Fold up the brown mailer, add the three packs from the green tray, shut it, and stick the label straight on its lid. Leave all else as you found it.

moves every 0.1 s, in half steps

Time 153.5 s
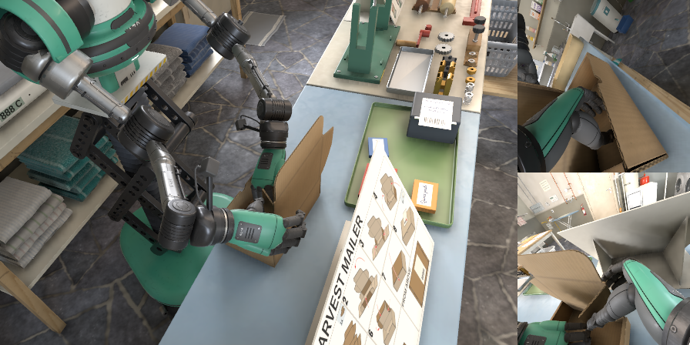C546 R499656369540558571585504448065t513491624i521571625m504570625r488572622l473574609e426645422 L495692405528594481551502586042t515481624i521425625m504424625r488425621l473422609e469641512

R502502503i500488500m500488500r500487500l500488500
R501502504t502505501i500500499m500500499r500495500l500495500 Li501492501
R501502504t502509502i500501499m500503499
R502502503t502511502i500499499m500501499r500501500l500499500
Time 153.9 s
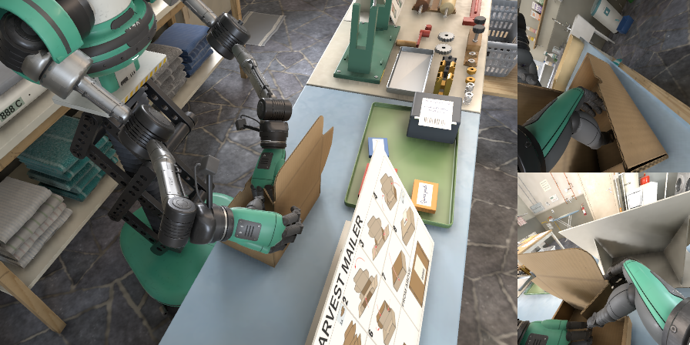C546 R499656371540558571586504448055t514495625i521564625m504564625r488562622l473564609e426646423 L495692405527594481552503586042t515482624i521425626m504424625r488425621l473422609e469641512

R501502502t501509501r500497500l500497500
R501502502
R501502502
R502502503t501503500
